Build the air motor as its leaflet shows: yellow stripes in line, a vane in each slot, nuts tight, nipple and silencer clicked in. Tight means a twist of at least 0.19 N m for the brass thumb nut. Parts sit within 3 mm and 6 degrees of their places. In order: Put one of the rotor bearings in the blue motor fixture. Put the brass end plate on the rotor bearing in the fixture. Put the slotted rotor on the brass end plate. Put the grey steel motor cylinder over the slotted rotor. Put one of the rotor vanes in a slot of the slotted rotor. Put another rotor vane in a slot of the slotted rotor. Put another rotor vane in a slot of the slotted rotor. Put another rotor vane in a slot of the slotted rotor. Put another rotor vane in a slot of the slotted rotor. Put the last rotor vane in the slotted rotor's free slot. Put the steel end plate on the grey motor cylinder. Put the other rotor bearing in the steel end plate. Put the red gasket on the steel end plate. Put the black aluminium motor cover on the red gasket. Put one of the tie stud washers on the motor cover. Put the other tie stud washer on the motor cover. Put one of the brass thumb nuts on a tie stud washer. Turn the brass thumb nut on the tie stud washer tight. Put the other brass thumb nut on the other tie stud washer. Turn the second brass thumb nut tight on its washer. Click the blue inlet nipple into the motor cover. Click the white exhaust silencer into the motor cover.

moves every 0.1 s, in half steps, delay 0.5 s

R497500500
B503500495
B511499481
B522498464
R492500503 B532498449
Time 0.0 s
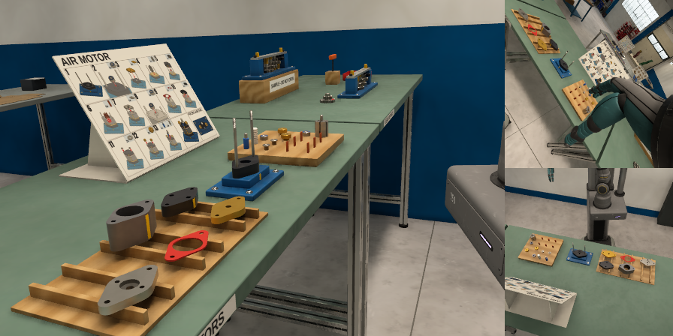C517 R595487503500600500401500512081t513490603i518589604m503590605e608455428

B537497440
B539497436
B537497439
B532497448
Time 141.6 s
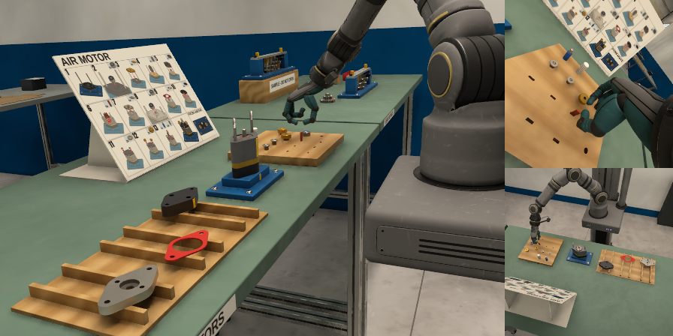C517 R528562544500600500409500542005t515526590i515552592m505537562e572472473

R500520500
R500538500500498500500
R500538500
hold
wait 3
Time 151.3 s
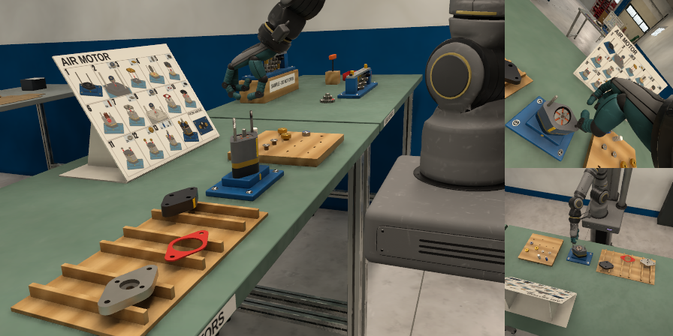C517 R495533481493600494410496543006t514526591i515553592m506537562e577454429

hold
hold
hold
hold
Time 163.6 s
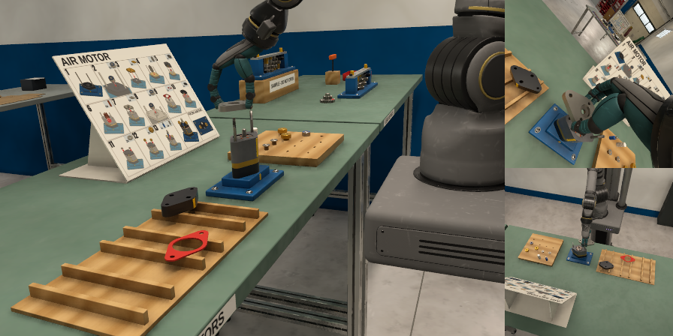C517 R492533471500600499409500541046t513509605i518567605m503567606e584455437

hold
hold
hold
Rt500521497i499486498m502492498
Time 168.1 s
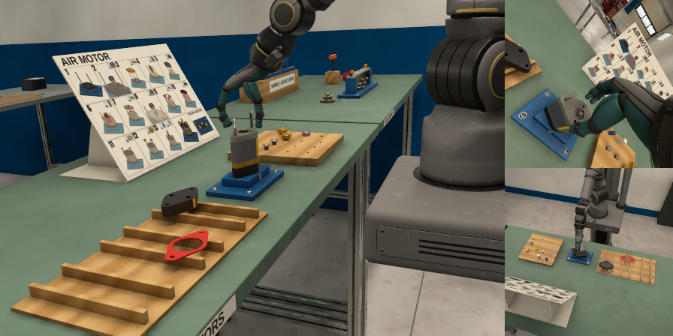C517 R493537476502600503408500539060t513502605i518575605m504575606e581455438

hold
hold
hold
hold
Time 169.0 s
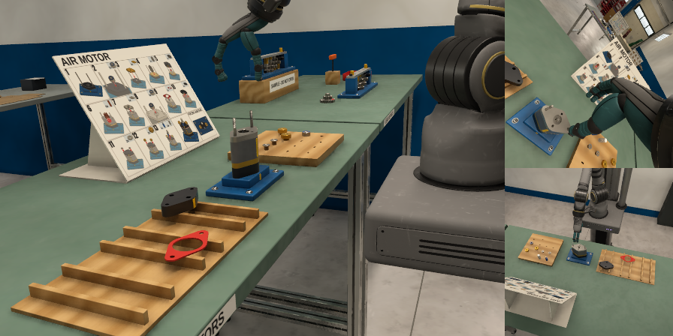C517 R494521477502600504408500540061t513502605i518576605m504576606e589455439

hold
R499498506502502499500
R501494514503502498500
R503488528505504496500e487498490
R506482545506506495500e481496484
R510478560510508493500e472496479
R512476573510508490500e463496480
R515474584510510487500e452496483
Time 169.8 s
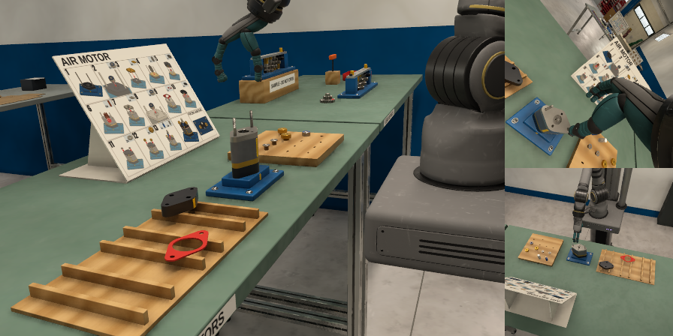C517 R494521478503600505408500540061t513502605i518576605m504576606e588455439

R519476593509510486500e444498489
R523478600508508484500
R527486607505506484500
R531492612501504484500e435510526
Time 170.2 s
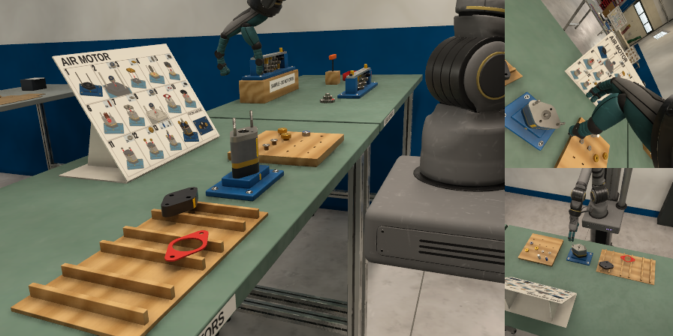C517 R496518488507599510410502544061t513502605i518576605m504576606e584455436

R536502615495504486500e437514542
R541510619492502489500e444520559
R548518621488498494500e455524574
R555522621487496500500e470528583
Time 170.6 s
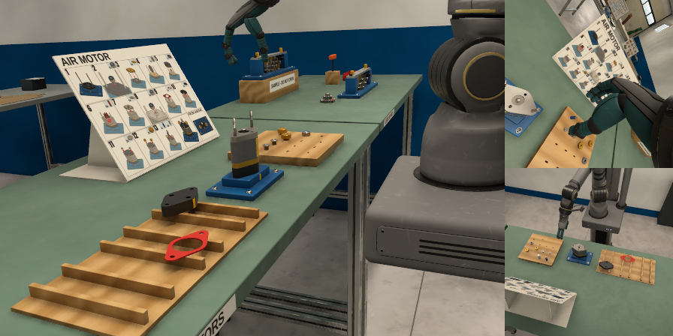C517 R499514501515598513412507548061t513502605i518576605m504576606e575455435

R563524620488494507500e486532588
R569524616488494511500e502534589
R574522609489494516500e515536586
R577520600492496519500e526536581
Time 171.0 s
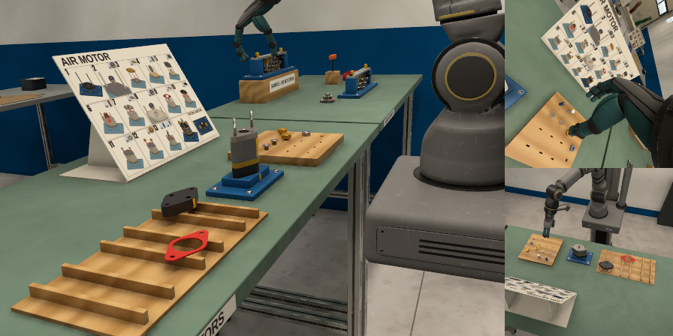C517 R505515520522597509414515548061t513502605i518576605m504576606e565458443

R579516588494496522500e534534572
R575512576497496522500e538532561
R568506564498498521500e538526551
R556504551500498517500e534522539
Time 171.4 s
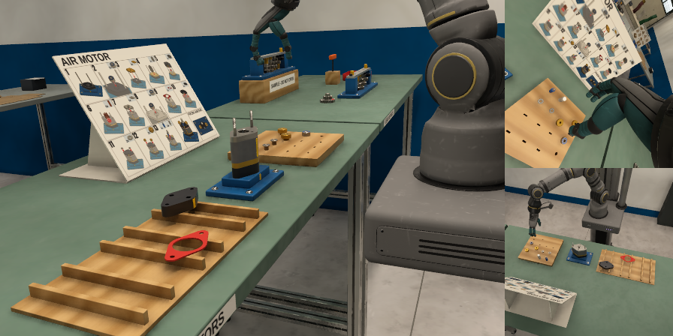C517 R517520541517599502411514544061t513502605i518576605m504576606e563463457

R543502538502500513500
R528502524
R514500512501500504500
hold
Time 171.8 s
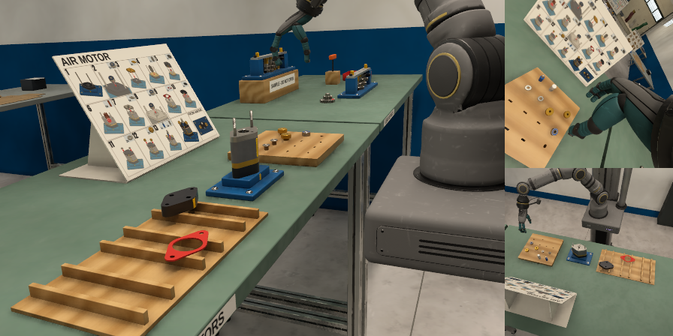C517 R527521552506600499409506542061t513502605i518576605m504576606e569468468

hold
hold
hold
hold
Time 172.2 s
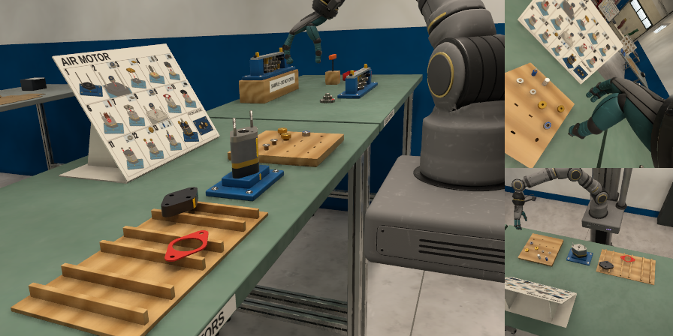C517 R532522557500600500409500542061t513502605i518576605m504576606e572470472

R499498498
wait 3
R499528498t500502500i500497500m500497500
R499562498t500507500i500491500m500491500
R499606498t500510500i500488500m500488500
R499638498t499510500i500489500m500489500
R499654498t499509500i500495500m500494500
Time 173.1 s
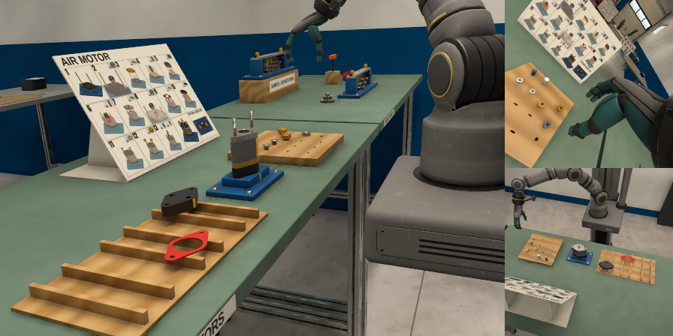C517 R532522557500600500409500541061t513502605i518576605m504576606e572470472

R499656498t500501500i500498500
R499632498t501507499i500493499m500496499
R500602497t500502500i500499500m500499500
R502562499t500508499i500495499m500497499
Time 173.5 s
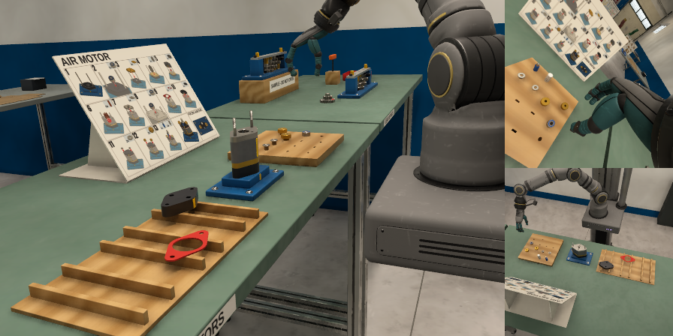C517 R532539556500600500409500541039t513512605i518564605m504564606e572472474

R500532500t499500500i500502500m500501500
Rt500499500i500502500
hold
R499500498
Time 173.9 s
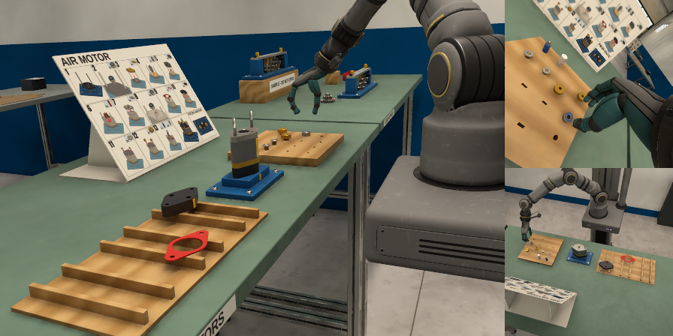C517 R532558556500600500409500541031t513517605i518560605m504561605e573478479

hold
hold
hold
hold
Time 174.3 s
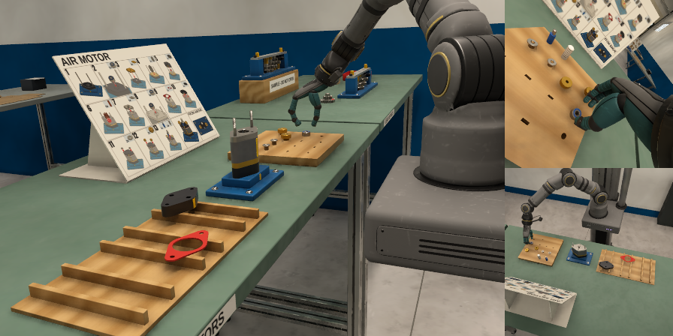C517 R532562556500600500409500541032t513517605i518562605m504562605e573479481

hold
R498520501
R498538501
R500538500
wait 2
R500502500
hold
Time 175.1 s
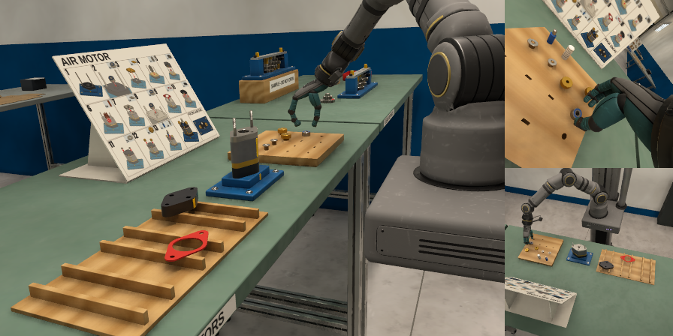C517 R532564556500600500409500541032t513517605i518562605m504562605e573480481

hold
Rt500506500i500495500m500495500
Rt500512500i500489500m500489500
Rt500512500i500489500m500488500
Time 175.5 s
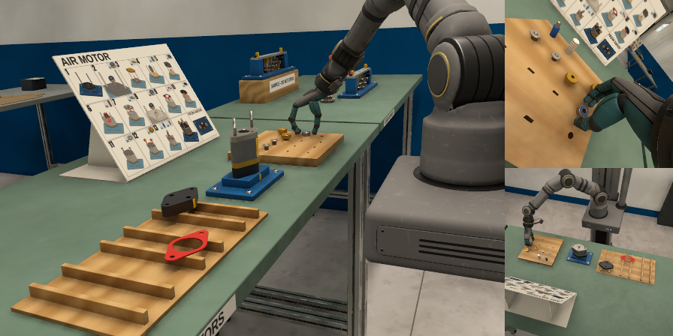C517 R532567556500600500409500541032t513517605i518562605m504562605e573481482

Rt500502500i500497500m500499500
Rt500504498i499499499m500501499
Rt501509496i499497498m500500498
Rt501511497i499495498m500497499
Rt501508498
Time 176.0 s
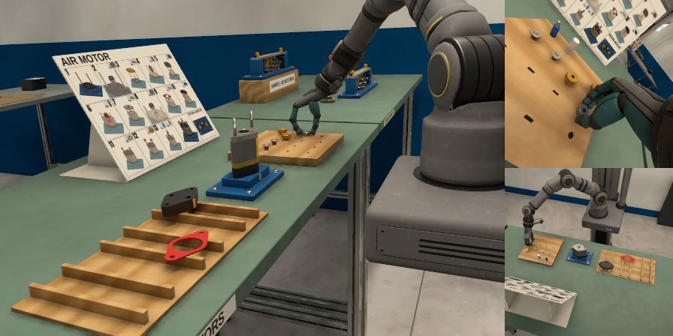C517 R532567556500600500409500541017t513524605i518554606m504554606e573481482

Rt500504499i500496499
hold
hold
R498474497t500506499
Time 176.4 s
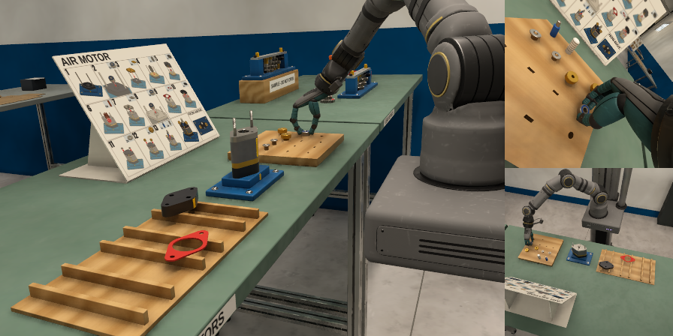C517 R532567556500600500409500541016t513527604i517555605m503555605e573481482

R492448486
R476428455
R460422423
R445424394
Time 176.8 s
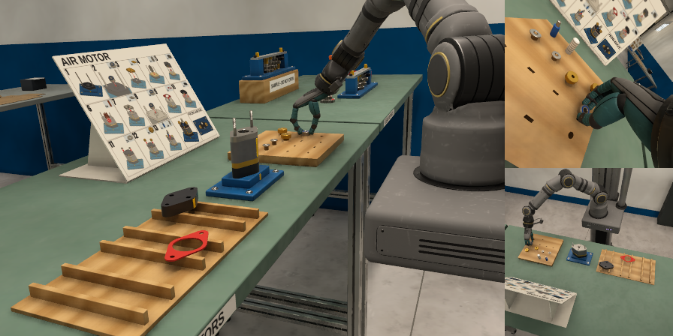C517 R532567556500600500409500541016t513525604i518554605m503555605e573481482

R439428376t500507498i500496499m500497499
R437432370t500508498i500495499
R436434368t500509497i500494498m500496498
R433434368
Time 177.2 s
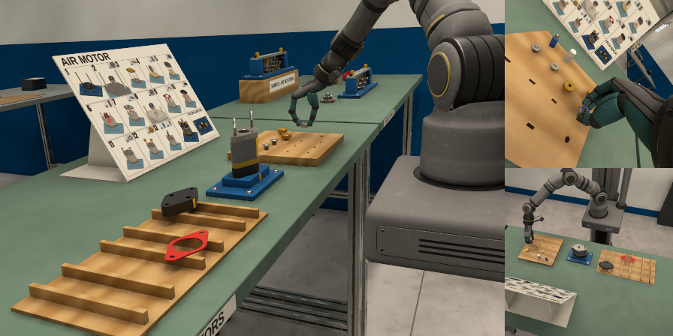C517 R528556549500600500409500542016t513526604i518554605m503555605e573474476

R433434368t501510497m500495498
R435436366i499495499
R435440366
R433452363
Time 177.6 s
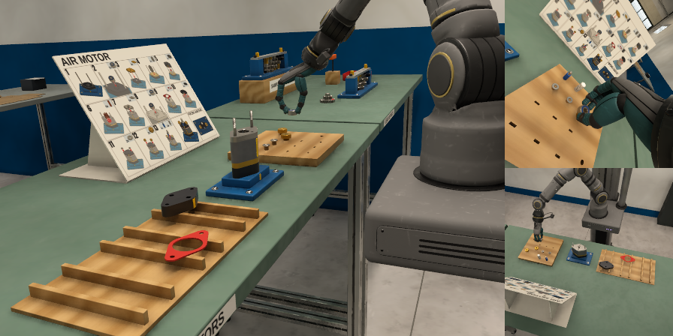C517 R518545528500600501409500542015t513526604i518553605m503554605e572462459

R431464362
R430480360
R435496366
R448522394
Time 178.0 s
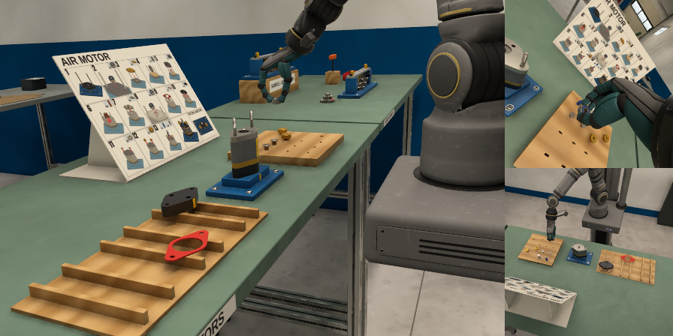C517 R509536509500600500409500542015t513526604i518553605m503554605e573456442

R463544428
R480556463
R490554483t500508498i500496499m501496499
R496538495t499506498i500497499m501497499
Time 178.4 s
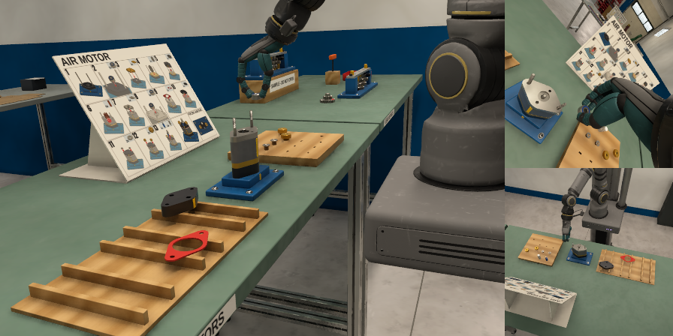C517 R499532487500600501409500542015t513526604i517553605m503554605e577454430

hold
Rt500506499
hold
hold
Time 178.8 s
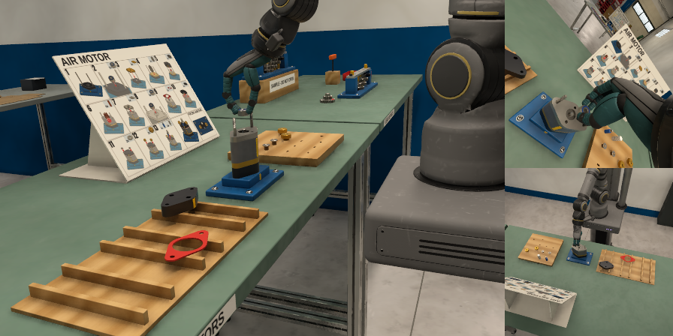C517 R494540477500600500409500541015t513526604i518553605m503554605e576454431

hold
hold
hold
hold
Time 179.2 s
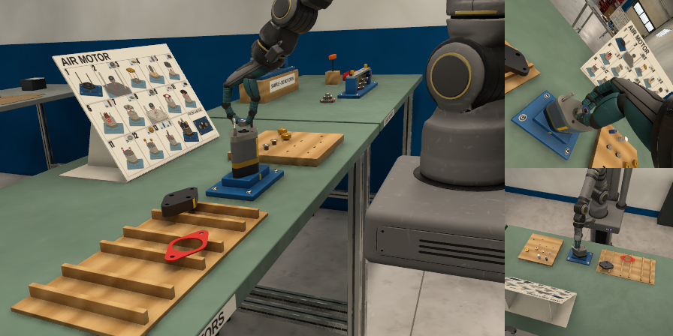C517 R494542477500600500409500541016t512525604i518553605m504554605e575454432

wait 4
R500502500
R499504498500500497500
R500508497
R499508498
R500510500
R500510500
R500510500
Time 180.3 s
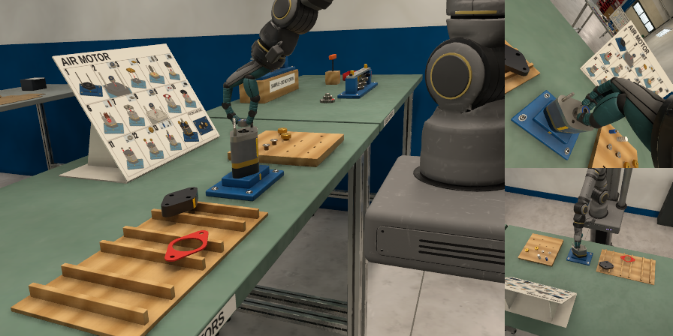C517 R494542477500600500409500541015t512526604i518553605m504554605e575454432

R498508501
R498508501
R498506501
hold
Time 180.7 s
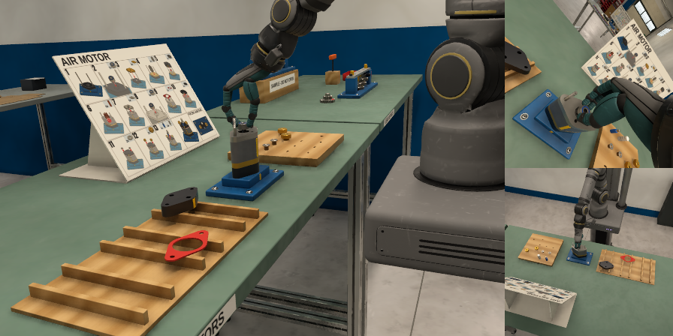C517 R494544477501600500409501541015t512526604i518553605m504554605e574455433

hold
R500502503
hold
hold
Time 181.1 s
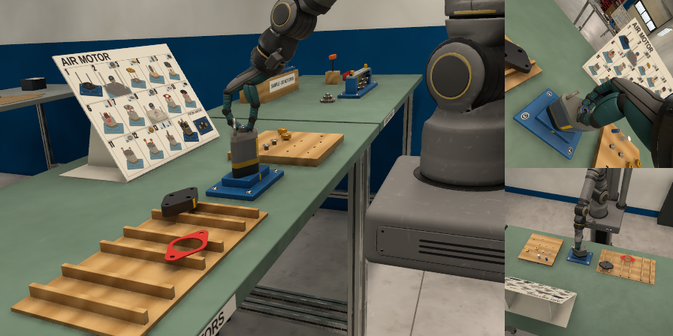C517 R494545476501600500409501541015t512525605i518553605m504554605e574455433

Rt501509498m500496499
Rt500504499i500499500m500498500
Rt499500500i500499500m501500500
Rt500499500i500501500m500501500
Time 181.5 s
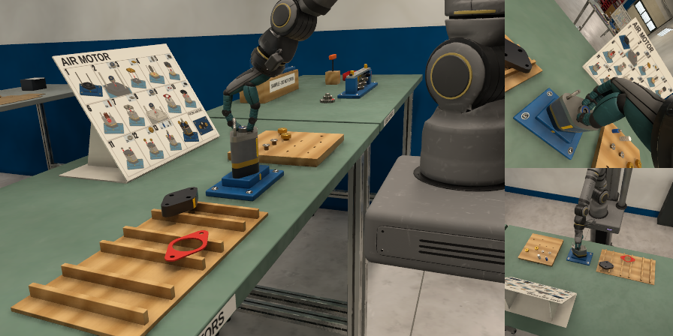C517 R494545476501600500409501541015t512525605i518553605m504554605e573455433

Rt500498500i500502500m500502500
Rt500497500i500503500m500503500
Rt500496500i500503500m500503500
Rt500493500i500505500m500505500
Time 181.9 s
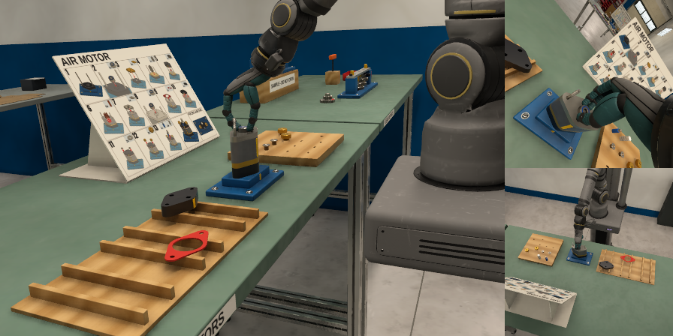C517 R494545477501600500409501541016t513525605i518553605m504554605e573455434

Rt500493500i500506500m500505500
Rt500494500i500506501m500505500
Rt500496500i500505501m499504500
Rt500498500i500504501
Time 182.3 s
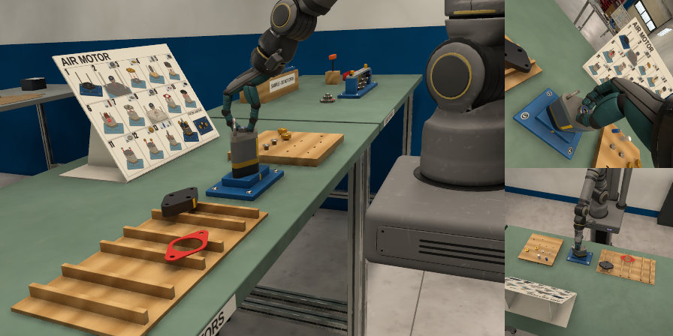C517 R494545477501600500409501541021t513523604i518556605m504557605e573455434

Rt500501500i500504500m500499500
Rt500502500m500497500
hold
Rt500502500
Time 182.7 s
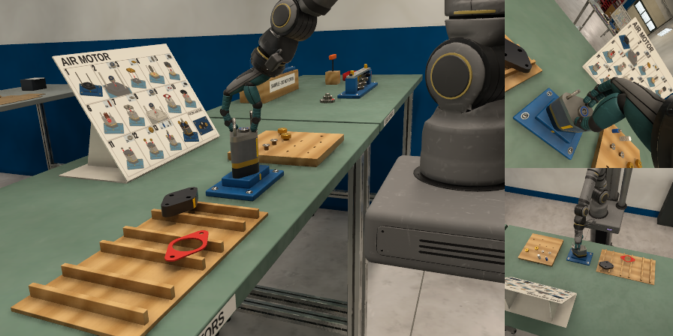C517 R494545476501600500409501541032t513516604i518561605m504562605e573455433

Rt500501500
R498496501t500496500i500504500m500504500
R498472501t500489500i500510500m500510500
R498442494t500484500i500515500m500515500
R491426464t500488500i500510500
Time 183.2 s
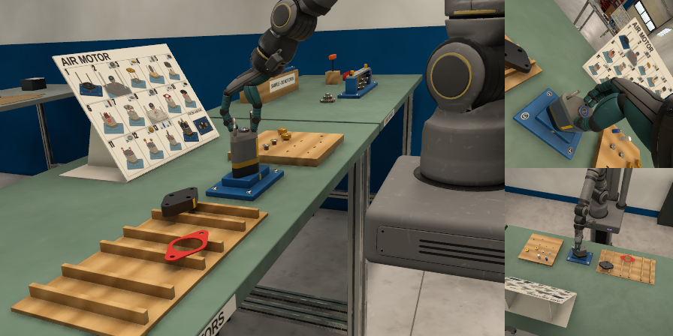C517 R494545476501600500409501541031t513518604i518563605m503560605e573455433

R480428427
R469452386
R462482359500500500500i500499500e516506438
R458516344
R457542342
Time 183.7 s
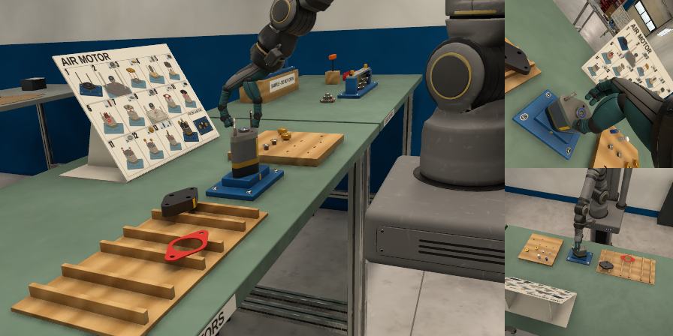C517 R494539475501600500409501542057t513505605i518576605m503574605e576454429

R461558352
R463564360
R464568362498498504500
R462574356
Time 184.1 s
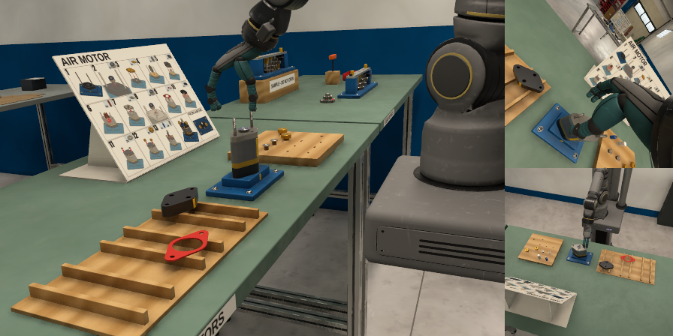C517 R488533455501600501409501541061t513503604i518576605m503576605e579455420

R461582352
R463586350497500500500
R469586371
R479580406
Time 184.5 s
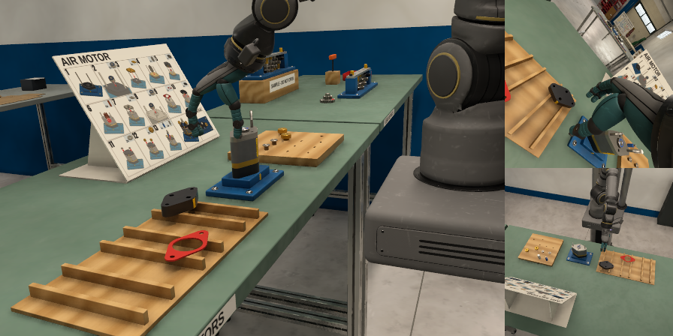C517 R482543432501600501409500542061t513502604i518576605m503576605e574457414

R488562444
R494536472
hold
hold
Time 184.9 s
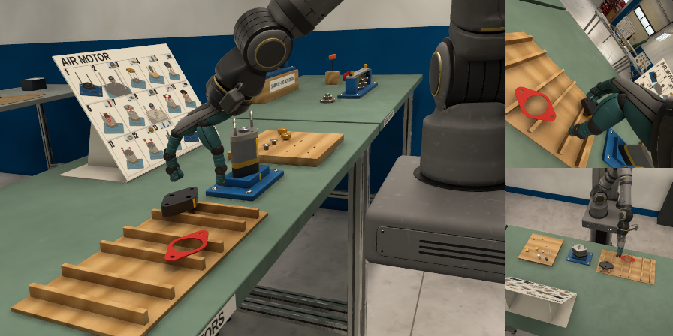C517 R476556408500600501409499542061t513502604i518576605m503576605e566465397

hold
hold
hold
hold
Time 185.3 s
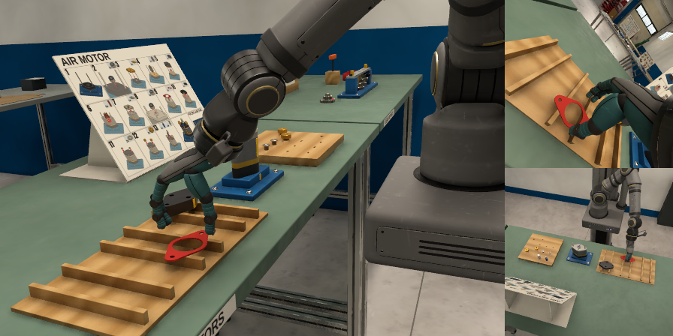C517 R475563401500600501409500542061t513502604i518576605m503576605e563470391

hold
R501520504
R501538504
R501538504497500500500
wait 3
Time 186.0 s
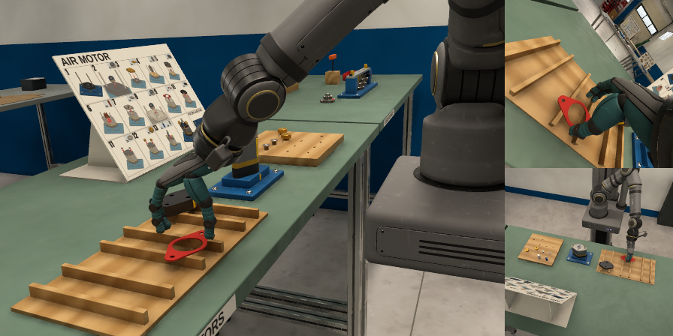C517 R474564401500600500409500541061t513502604i518576605m503576605e562470390

hold
hold
hold
hold
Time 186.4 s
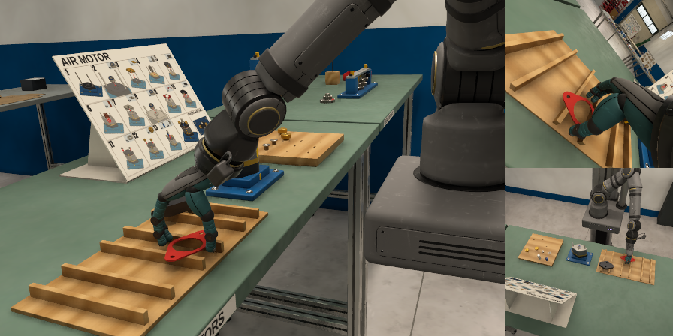C517 R475569401500600499409500541061t513502604i518576605m503576605e560472389

Rt500505500i500494500m500495500
hold
Rt500505500i500494500m500495500
Rt500505500i500495500m500495500
Ri500495500m500495500
Rt500499500i500499500m500495500
Rt500502500i500499500m501500500
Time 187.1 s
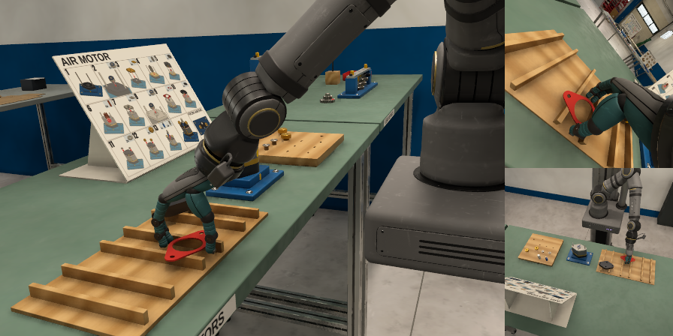C517 R475569401500600499409500541054t513506605i518572605m503573605e560472389

Rt500503500i500499500m500501500
Rt500505500i500498500
hold
Rm500499500
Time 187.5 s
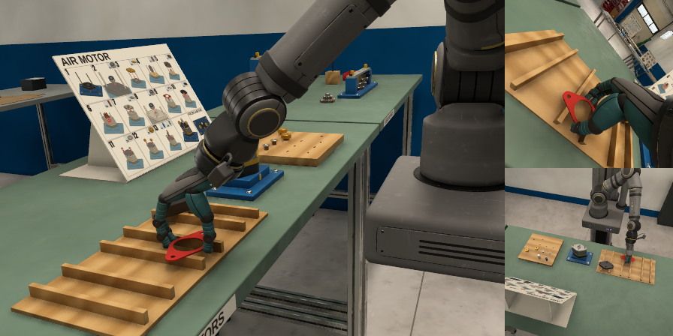C517 R475569401500600499409500541049t513507605i518569605m503568605e560472389

hold
hold
R500472507
R503442518
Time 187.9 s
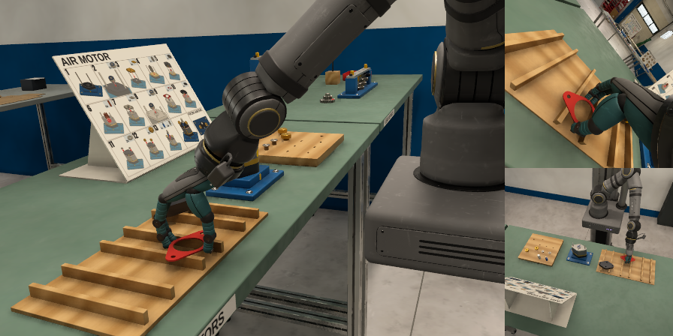C517 R475569401500600499409500541049t513507605i518569605m503569605e560472389

R513414550
R522404586
R530404617502500499500
R534408632
R536416635502500499500
R538424634e555466584
